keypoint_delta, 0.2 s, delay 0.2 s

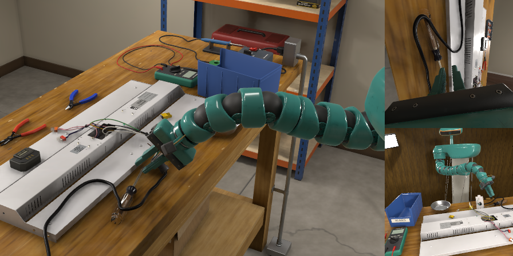R -92 723 1100, -69 71 15, -69 -71 14, 16. Camera 808, 2 49 87, 100 -3 0

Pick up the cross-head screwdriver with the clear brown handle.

R500527500
